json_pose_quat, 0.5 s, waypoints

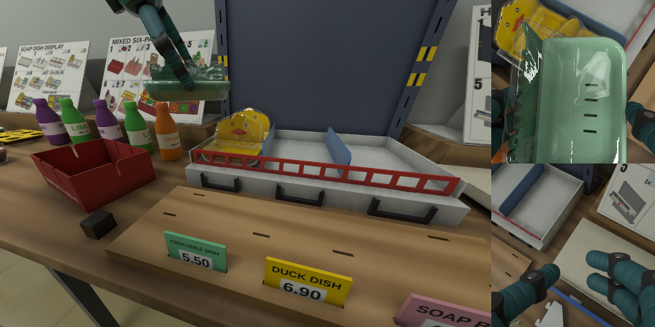R 434 -370 291, 46 32 -83, 57 -82 0, 23, tips 0 -20 145, 12 19 146, -12 20 146. L 479 216 188, 37 -28 -89, -84 -51 -18, 87, tips 0 54 146, 12 -50 147, -12 -49 146. Base. Head 16 26. Camera 191 25 174, 86 25 -44, 28 -96 0
{"right": {"position": [0.434, -0.370, 0.291], "rotation": [0.087, -0.912, -0.287, -0.281], "gripper": 0.023, "thumb": [0.000, -0.020, 0.145], "index": [0.012, 0.019, 0.146], "middle": [-0.012, 0.020, 0.146]}, "left": {"position": [0.479, 0.216, 0.188], "rotation": [0.029, 0.838, -0.492, 0.235], "gripper": 0.087, "thumb": [0.000, 0.054, 0.146], "index": [0.012, -0.050, 0.147], "middle": [-0.012, -0.049, 0.146]}, "base": [0.000, 0.000, 0.000], "head": [0.280, 0.455]}

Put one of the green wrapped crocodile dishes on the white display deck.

{"right": {"position": [0.433, -0.370, 0.291], "rotation": [0.088, -0.912, -0.287, -0.281], "thumb": [0.000, -0.021, 0.145], "index": [0.012, 0.020, 0.146]}, "left": {"position": [0.531, 0.029, 0.188], "rotation": [0.062, 0.771, -0.590, 0.231], "gripper": 0.072, "thumb": [0.000, 0.029, 0.144], "index": [0.012, -0.030, 0.146], "middle": [-0.012, -0.029, 0.146]}}
